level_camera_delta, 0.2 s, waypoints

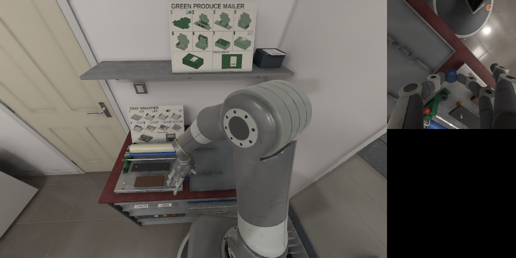R -48 717 347, -2 100 -2, -72 -3 -69, 23, tips 0 -25 175, 30 97 176, 0 21 177, -30 97 176. Base. Camera 816, 0 69 72, 100 0 0

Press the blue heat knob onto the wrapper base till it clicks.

R458506498500490501485t500522491i500500500m500466484r500500500 B500500500
